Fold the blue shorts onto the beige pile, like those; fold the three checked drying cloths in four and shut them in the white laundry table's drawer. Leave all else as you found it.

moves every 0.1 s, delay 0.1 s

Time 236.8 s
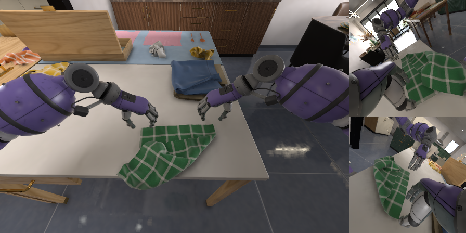C549 R533597333496600500400496506049t515515625i521579626m504578626r488579622e603553275 L470596324503600500401503488048t514485624i521421625m504421625r488421622e394558271 E500550

R489511497500494500500 L510513507501502500500
R490511497500495500500e494502506 L510512507500502500500
R492509498500496500500 L508510506500502500500
R493506498500496500500 L507508504
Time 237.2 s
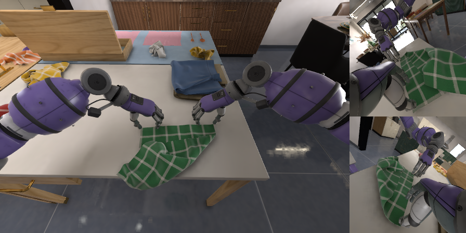C549 R529601331496600500400496498049t515515625i521579626m504578626r488579622e600555277 L474601327503600500400503492048t514485624i521421625m504421625r488421622e399561274 E500550

R495504498 L505506503500501500500
hold
hold
R500500500
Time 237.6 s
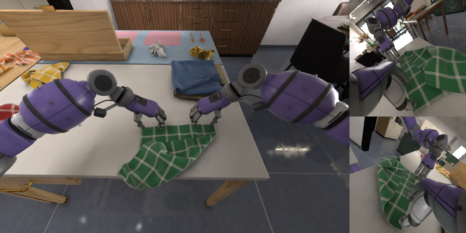C550 R527603331496600500400496495049t515515625i521579626m504578626r488579622e598555278 L476603328503600500400503493048t514485624i521421625m504421625r488421622e401562275 E500550

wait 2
R500501500 L500501500
R500502500 L500503500
R500504500 L500504500
R499505500 L500505500
R499507500 L500506501
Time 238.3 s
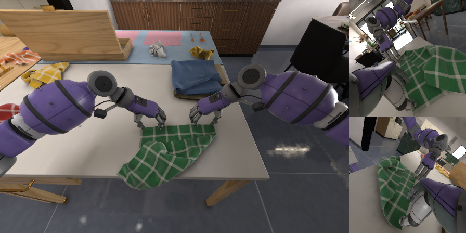C550 R527603331496600500400496495049t515515625i521579626m504578626r488579622e598556278 L476604328503600500400503493048t514485624i521421625m504421625r488421622e401563275 E500550

R499507500500501500500 L501507501
R500507500 L501507500
R500506500 L501506500
R500505500 L500504500
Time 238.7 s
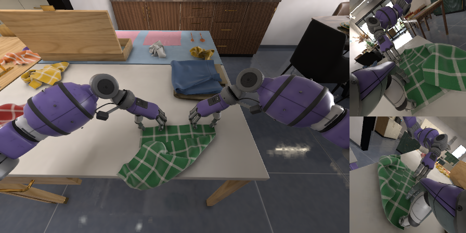C550 R527606331496600500400496496049t515515625i521579626m504578626r488579622e598557278 L476606328503600500400503493048t514485624i521421625m504421625r488421622e401564275 E500550

R500504500 L500504500t501500500
R500504500 Lt501500500
hold
hold
R499504500t500502500i500498500m500499500r500495500 L501504500500500499500t501497500i500502500m500501500r500504500
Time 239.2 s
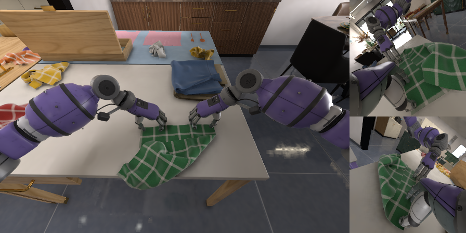C549 R527607331497600500400497496049t515515625i521579626m504578626r488579622e597557278 L476607328503600500400503493049t515485624i521421625m504421625r488421622e402564275 E500550

R498504500t500509499i500494499m500497499r500493500 Lt501487498i500507499m501504499r500506500
R497504500t500505500i500495500m500496500r500496500 L502504500t502474495i499514498m501508498
R496504500t501511499i500495499m500497499r500496500 L503504500t504462488i499520495m501511497
R496504499t500501500i500499500m500499500 L503503500t503468488i499519495m500512497r500504500
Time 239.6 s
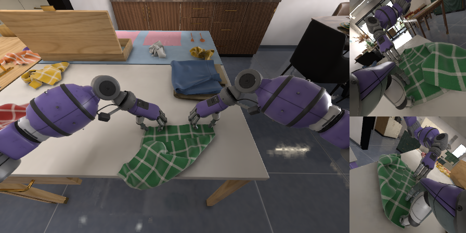C549 R526607331497600500400497496042t515517624i521574625m504575625r488574622e597557278 L477607328503600500400503493026t516470622i521431624m504426624r488426622e402564275 E500550

R496504499t500504500i500496500m500495500r500496500 L502501501t502481492i500514496m500510498r500507500
Rt500504500 L502500501500500499500t500497501i500506500m500507500r500508500
R497503500t501505500i500496500r500496500 L503500501t499502504i500504500r500508500
R497504500500500502500i500496500m500495500 L503500500t499505504i500503500m500502501r500507500
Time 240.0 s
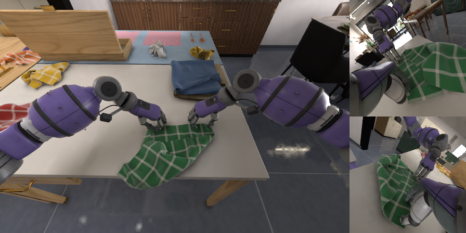C549 R525607331497600500400497496036t514519624i521570625m504571625r488570622e597557278 L478608328504600500400504493000t517450616i520442622m504438622r488434622e403565275 E500550

R496504500t501505500i500495500m500495500r500495500 L503500501t499506504i500502500m500502501r500506500
R497504499t500505500m500495500 L503501501t499508504i500501500m500501501
R496504499t500507500i500495500m500495500r500495500 L503501501t499506503r500503500
R497504499t500507500i500498500m500499500r500496500 L502501500t500501501i500502500m500501500r500502500
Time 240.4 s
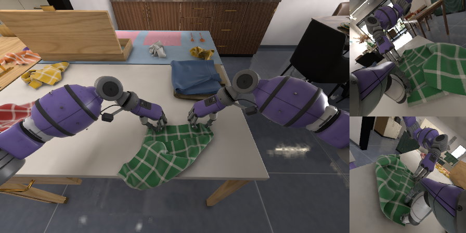C549 R524607331496600501400496497028t515522624i521565625m504565625r488565622e596558279 L479608328504600500400504493000t516455620i520443623m505440623r488441622e403565276 E500550

R497504499t502518496i499490497m500495498r500494500 L502501500t500497500i500503500m500501501
R497504499t504531489i499483493m501491496r500494500 L503501501t502488495i500508498m500504499r500501500
R497503500t505535485i499479492m501488496 L503501501500500499500t503481491i500512495m500506498r500502500
R497501501t503524488r500497500 L503501500t503479489i499514495m500507498
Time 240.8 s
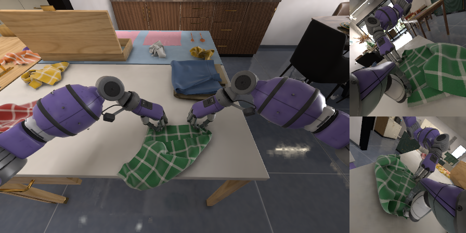C549 R522607331495600500400495496001t516540621i521555622m504558623r488558622e596558279 L480608328504600500400504493000t516454620i521445623m505443623r488442622e404565276 E500550

R497501500500500501500t503522489i499485494m500493498r500497500 L502501500t503480489i499514494r500502500e499497501
R497501500t503523488i499483493m500493498r500496500 L502501500t504480489i499516494m500505499r500502500
R498501500t503524488i499482493m500493498 L502501501t500511505i501497502m500497503r500503500
Rt503525488i498481493m500493498r500497500 L502501500t500508506i501500502m500500503r500506500
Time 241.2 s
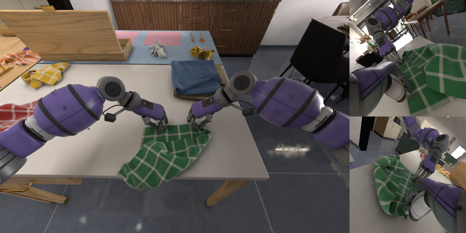C549 R521607331495600500400495496000t517542621i524554623m504554622r488554622e595559279 L481608328505600501400505493000t515451619i521445624m504446623r488445622e404565277 E500550

Rt503525487m500493498r500497500 Lt500505504i500501501m500501502r500506500
R499500500t503525487m501492497r500496500 Lt501499502i500503501m500503501r500506499
Rt504526486i494483492m501491497 L499502500t501496500i500505500m500505500
Rr500497500 Lt501496500i500505499m500505500
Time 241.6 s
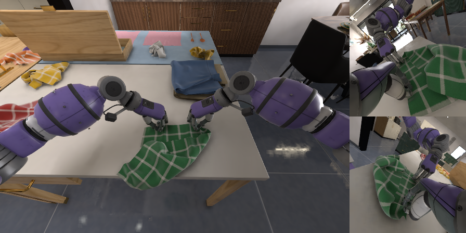C549 R521607331494600500400494496000t515543621i525552624m504552623r488551622e595559279 L482607328505600501400505493000t514458624i521446626m504447625r487452622e404565277 E500550

Rt505527486i495481491 Lt501495500i500507498m500505500r500501500
Rt506527486i499479490m500492497 Lt502488496i499509497m500503498
Rr500499499 Lt504474488i498517493m500507496
Rt506528485i498478489m501491496r500499499 Lt506459478i496525487m501512493
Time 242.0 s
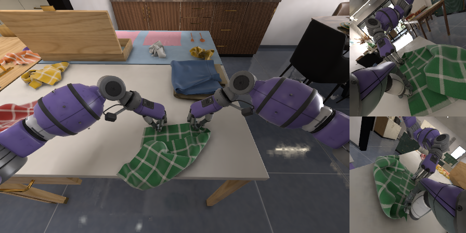C549 R521607331494600500400494496000t514543621i521553625m504551623r488548622e595559279 L482607328505600501400505493000t514456625i522448626m504451625r487453621e404565277 E500550

Rt506529485m501491496 Li497526487
Rr500499500
Lt507465480
Ri498477489 Lt507465480m502512494
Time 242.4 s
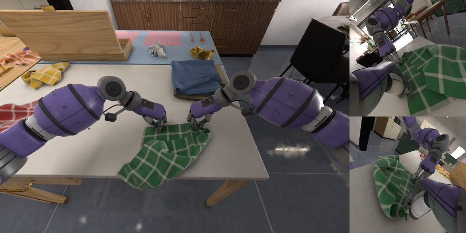C549 R521607331494600500400494496000t514543622i521553625m503551624r488547621e595559279 L482607328505600501400505493000t513450623i522450626m503452625r487453621e404565277 E500550

hold
Rm502490495
Rt506530484i498476489
hold
hold
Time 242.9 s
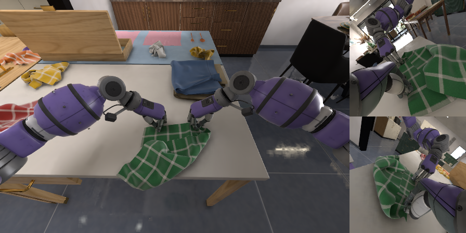C549 R521607331494600501400494496000t514542622i521553626m506551624r488547621e595559279 L482607328505600501400505493000t514450624i523450626m504452625r487453621e404565277 E500550

Rm499490495
hold
Rt505531483m499489495
Ri497476488
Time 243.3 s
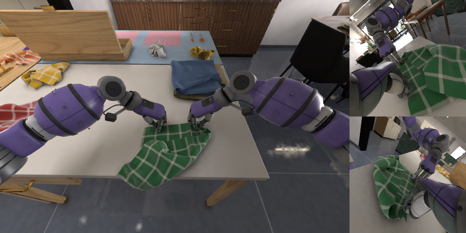C549 R521607331494600501400494496000t514542622i522552626m504551624r488547621e595559279 L482607328505600501400505493000t514450624i523450626m504452625r487453621e404565277 E500550

hold
Rt506532483i497475488
hold
Rm503490495
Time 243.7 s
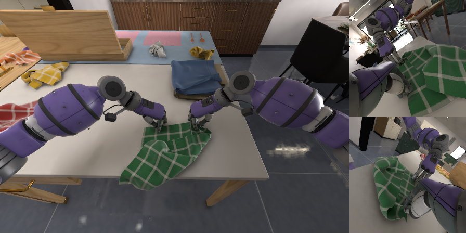C549 R521607331494600500400494496000t514542623i521552626m502549624r488547621e595559279 L482607328505600501400505493000t514450624i523450626m504452625r487453621e404565277 E500550

Rt506533482
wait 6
L500500500
L500499500
L500497500t505476487i497516492m500507495r500497500
L499494500t503491496i498508497m500503498r500498500
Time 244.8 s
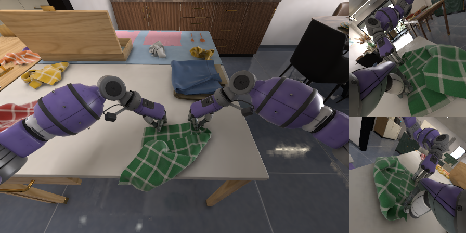C549 R521607331494600500400494496000t514542623i521552626m502549625r488547621e595559279 L482607328505600501400505493000t514450623i523450626m504451626r487453621e404565277 E500550

L499494501t502509501i500494501m500494500r500492500
R501502500 L499496501t502506501i500501499m501499500r500498500
Lt501510501i499494500m500494500r500493500
L499499500t501504500i500498500m500498500r500499500
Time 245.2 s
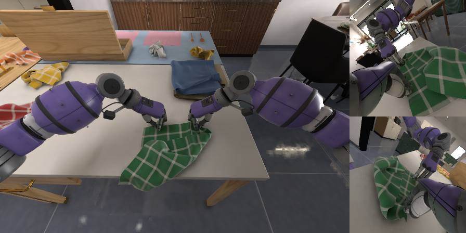C549 R521607331494600500400494496000t514542623i521552626m502549625r488547621e595559279 L481605328505600501400505493000t513457624i522450626m504448625r487448621e404564277 E500550

Lt502508500i500497499m500493500r500493500
L498500500t502501500i500497499m500499500r500499500
L498500500500500499500t501506500i500490500m500494500r500494500
L498500500t500501500i500494500m500499500r500499500
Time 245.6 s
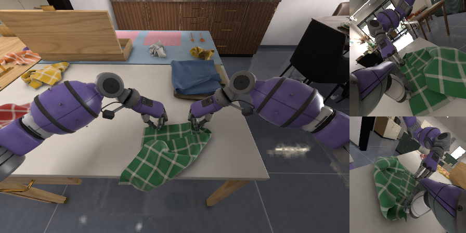C549 R521607331494600500400494496000t514542623i521552626m502549625r488547621e595559279 L481605328505600501400505493002t515463624i521448625m504443625r487443621e404564277 E500550

L498500500t500507500i500491500m500493500r500493500
Rm503490495 L498500500t500502500i500498500m500498500r500498500
L497500500t500507500i500493500m500493500r500493500
L497500500500500499500t500503500i500498500m500498500r500498500
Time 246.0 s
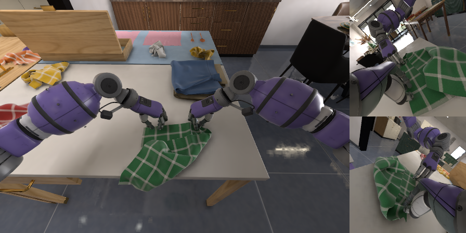C549 R521607331494600500400494496000t514542623i521552626m502549625r488547621e595559279 L480605328506600501400506493014t515467624i521439625m504439625r487438621e403564276 E500550

L497500500t500508500i500493500m500493500r500493500
L497500501t500502500i500498500m500498500r500498500
Lt500507500i500493500m500493500r500493500
Ri497474487 L498500501t500502500i500498500m500498500r500498500
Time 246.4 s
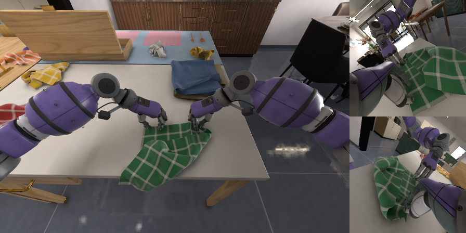C549 R521607331494600500400494496000t514542623i521552626m502549625r488547621e595559279 L479605328507600501400507493025t515473624i521433625m504433625r487433621e402564276 E500550

L497501500500500499500t500507500i500493500m500493500r500493500
L497504500t500510500i500490500m501491500r500491500
Rm503490494 L499507500i500491500
L500509500
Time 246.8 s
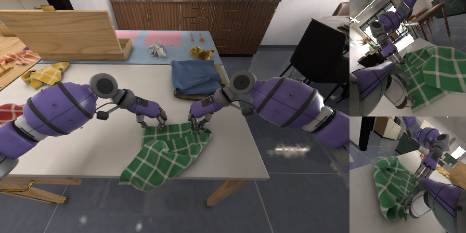C549 R521607331494600500400494496000t514542623i521552626m502549625r488547621e595559279 L478605328508600501401508493038t515479624i521427625m504427625r487426622e401564275 E500550

L500508500m500498500
L500507500
hold
hold
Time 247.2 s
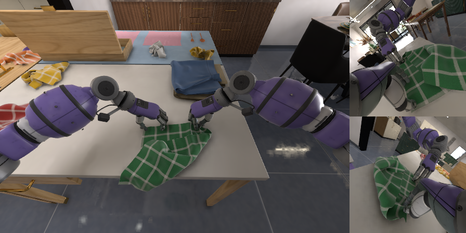C549 R521607331494600501400494496000t514542623i521552626m502549625r488547621e595559279 L478607329508600501401508493048t515484624i521421625m504421625r487421621e402565275 E500550

L501507500t500499501i500502500m500502500r500502500
L502506500t501494500i500503500r500506500
L502507500t501482498i499509499m500505499
L502507500t502476496i499512499m500506499
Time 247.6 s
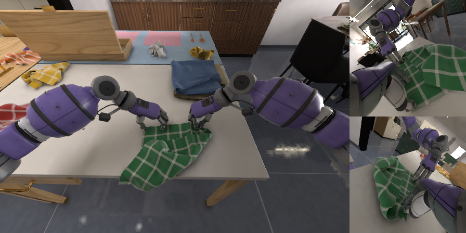C549 R521607331494600501400494496000t514542623i521552626m502549625r488547621e595559279 L478607329507600501400507493048t515485624i521423625m504423625r487423622e402565275 E500550

L503506499t503468491i499517496m500509498r500503500
L503505499t503475492i500515496m500510498r500505500
L503502500t501488497i500509498m500508499r500507500
L502501500t500499501m500505500r500507500
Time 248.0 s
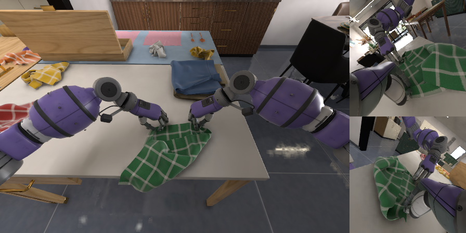C549 R521607331494600500400494496000t514542623i521552626m502549625r488547621e595559279 L479608328507600501401507493004t517454617i520439622m504432623r487428622e403565275 E500550

L502501500t499503502i500503500m500504500r500506500
L503502500t499504502i500502500m500504500r500505500
L503502501t499505503i500500501r500504500
L503501501t499502502i500500501m500502501r500503500
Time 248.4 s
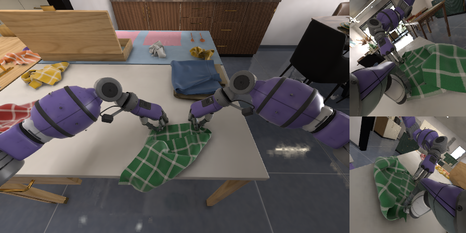C549 R521607331494600501400494496000t514542623i521552626m502549625r488547621e595559279 L480608328508600501401508493001t517456619i520442622m504436623r487436622e403566275 E500550

Lt500498500i500502500m500502500r500503500
L503502500t500494499i500505499m500503500r500503500
Lt501492497i500506498m500504499
L503502500500500499500t501489496i500507498m500506499r500502500
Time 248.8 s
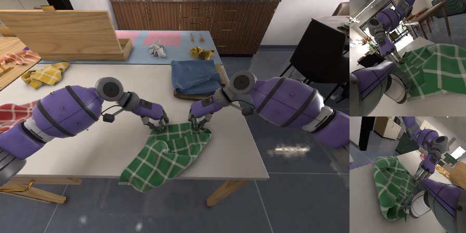C549 R521607331494600501400494496000t514542623i521552626m502549625r488547621e595559279 L481608329508600501401508493000t517456620i520444623m504439624r487440622e404566276 E500550

L503502500t502484492i500511496m500507498r500502500
L503502500t502483491i499512495m500506498r500502500
L503502500t503481489i499514494m500505498r500502500
Lt504481490i499515494m500505499r500502500
